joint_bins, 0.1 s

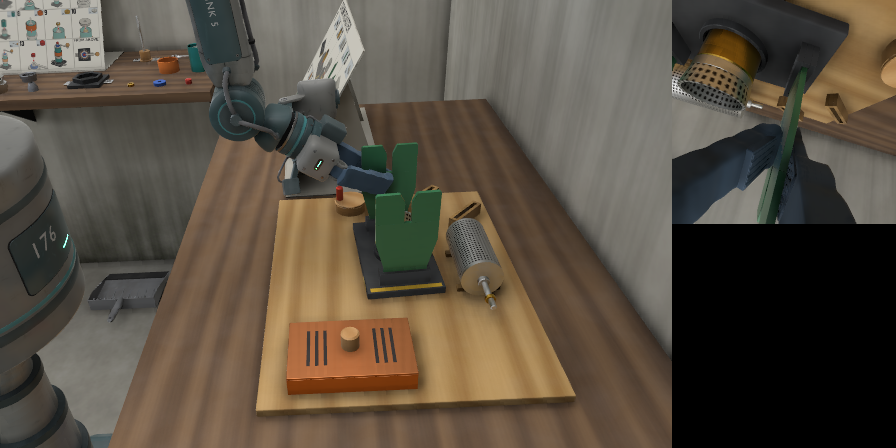R joints -11 52 123 7 -51 -1, 653 92 947, 84 6 -55, -7 100 0, 4. Torso joints 307. Base. Camera 569 -651 1362, 1 84 -55, 100 -3 -4

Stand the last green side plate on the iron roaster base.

128 128 128 128 128 128 55 128 128 128 128
